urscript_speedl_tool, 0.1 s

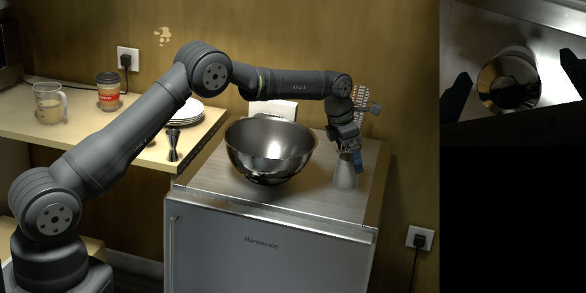R 383 718 1376, 33 94 7, 19 1 -98, 110. Camera 1652, 2 45 89, 100 -4 0

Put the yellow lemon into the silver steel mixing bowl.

speedl(in_tool([-0.032, -0.019, -0.190, 0.00, 0.00, 0.00]), a=5)
rq_move(1)
